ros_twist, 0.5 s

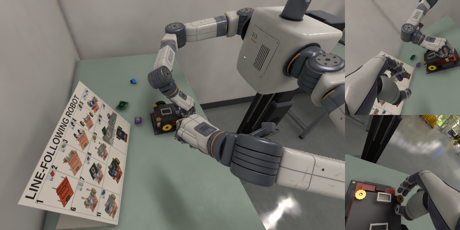R 438 49 86, 0 1 -100, -92 39 0, 26, tips 15 26 124, 23 67 125, 7 66 125, -10 40 66, -21 39 60. L 515 292 256, 13 -32 -94, -36 87 -34, 26, tips 15 -26 125, 24 -67 125, 7 -67 126, -10 -40 66, -21 -39 60. Base. Camera 646 549 657, -20 -65 -73, -97 25 4

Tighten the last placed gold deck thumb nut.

right_twist: {linear: {x: 0.000, y: -0.002, z: 0.000}, angular: {x: -0.01, y: 0.01, z: 1.89}}
right_gripper: {position: 0.025}
right_thumb: {thumb_x: 0.000, thumb_y: 0.000, thumb_z: 0.000}
right_index: {index_x: 0.000, index_y: 0.000, index_z: 0.000}
right_middle: {middle_x: 0.000, middle_y: 0.000, middle_z: 0.000}
right_ring: {ring_x: 0.000, ring_y: 0.000, ring_z: 0.000}
right_little: {little_x: 0.000, little_y: 0.000, little_z: 0.000}
left_twist: {linear: {x: 0.000, y: 0.000, z: 0.000}, angular: {x: 0.00, y: 0.00, z: 0.00}}
left_gripper: {position: 0.026}
left_thumb: {thumb_x: 0.000, thumb_y: 0.000, thumb_z: 0.000}
left_index: {index_x: 0.000, index_y: 0.000, index_z: 0.000}
left_middle: {middle_x: 0.000, middle_y: 0.000, middle_z: 0.000}
left_ring: {ring_x: 0.000, ring_y: 0.000, ring_z: 0.000}
left_little: {little_x: 0.000, little_y: 0.000, little_z: 0.000}
cmd_vel: {linear: {x: 0.000, y: 0.000}, angular: {z: 0.000}}
